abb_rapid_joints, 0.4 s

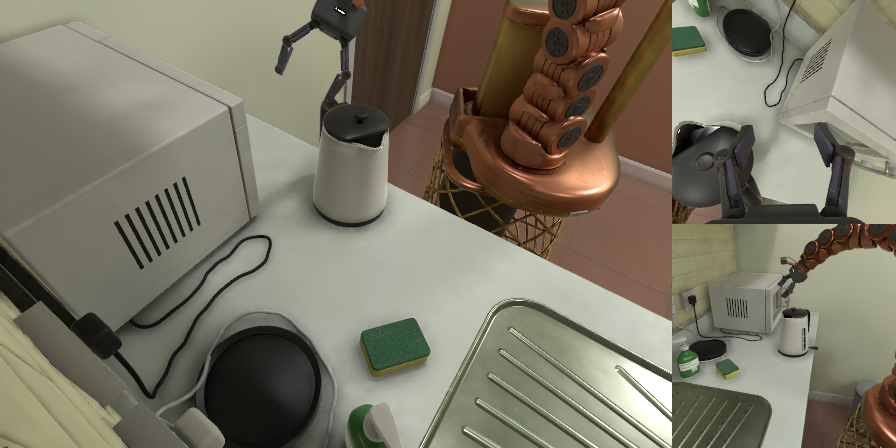R joints 58 4 9 21 6 16 104, 367 -511 286, 54 -35 -76, -1 -91 42, 75. Torso joints 546. Camera 927 -382 600, -66 -8 -75, -16 99 4
MoveAbsJ [57.9,4.1,8.7,20.8,5.7,16.3,103.6], vmax, fine, tool0;
g_MoveTo 74.6;
Set_torso [546.5];

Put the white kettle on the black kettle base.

MoveAbsJ [63.5,1.8,15.3,22.3,-4.6,18.0,83.0], vmax, fine, tool0;
g_MoveTo 96.0;
